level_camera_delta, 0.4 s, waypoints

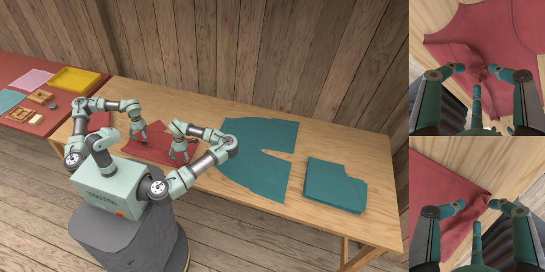R -162 1151 894, 0 100 -3, -36 -3 -93, 50, tips 0 -33 147, 29 17 147, -29 17 147. L -416 1146 1050, -1 100 -3, 35 3 93, 50, tips 0 33 147, 29 -17 147, -29 -16 147. Base. Camera 1226, -2 74 67, 100 3 0

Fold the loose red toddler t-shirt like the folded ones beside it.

R496503485503500499499t500500500i500500500m500500500 L494503487503500499500t500500500i500500500m501500500 B500500500
